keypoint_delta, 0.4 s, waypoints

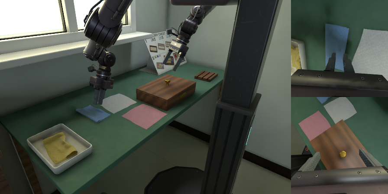R 124 298 964, -44 88 -15, -32 0 95, 110. L -230 431 803, -23 93 -29, 58 37 72, 20. Base. Camera 482, 0 45 89, 100 0 0

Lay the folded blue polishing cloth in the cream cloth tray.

R500499498499500501499500501 L492477491520505523518515521 B500500500
